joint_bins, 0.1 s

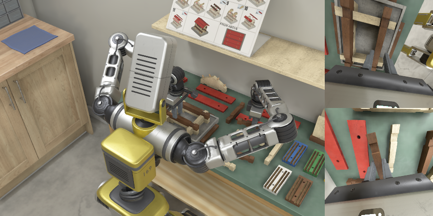R joints 117 44 -121 94 -70 76 118, 478 -237 63, 0 3 -100, -97 -24 -1, 17. L joints 121 28 -106 124 -67 74 -1, 311 61 94, 1 -2 -100, -100 0 -1, 28. Torso joints 329. Base. Camera -650 -665 1198, 57 48 -66, 62 -79 -4

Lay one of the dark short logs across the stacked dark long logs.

129 125 134 134 130 130 117 1 129 150 128 140 127 129 120 66 128 128 128 128
